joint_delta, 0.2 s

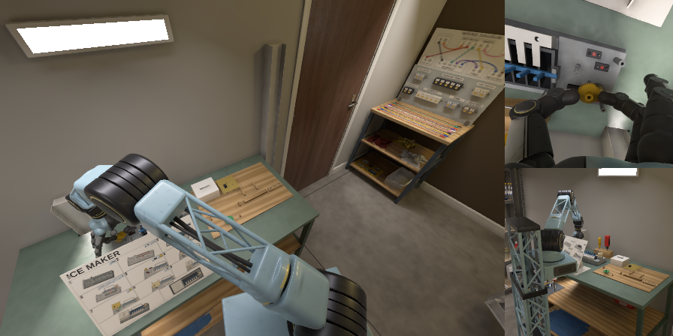R joints -54 60 -3 67 4 52 -71, 584 666 95, 0 1 -100, -50 87 1, 29, tips 0 -27 158, 30 102 173, 0 25 160, -30 101 174. Torso joints 632. Base. Camera 20 184 928, 71 -17 -69, -24 -97 0

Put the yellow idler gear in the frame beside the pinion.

R500503501500500496500485t500503499i500500500m500496498r500500500 B500500500
